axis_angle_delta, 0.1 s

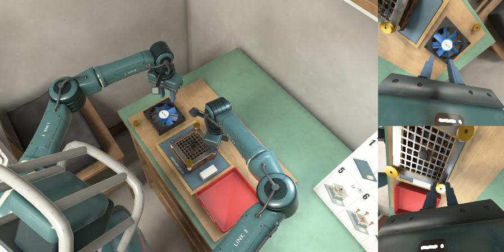R 521 -56 909, 0 0 -100, 99 16 0, 21. L 598 179 948, 1 0 -100, -4 100 0, 34. Base. Camera 39 -272 1854, 45 30 -84, 51 -86 -3

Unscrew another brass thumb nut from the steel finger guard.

right position: 0.0 0.0 -0.1; rotation: 0.01 -0.01 1.00 30.0; gripper: 1.2
left position: 1.2 -1.2 0.9; rotation: 0.00 0.00 -1.00 20.0
base: 0.0 0.0 0.0
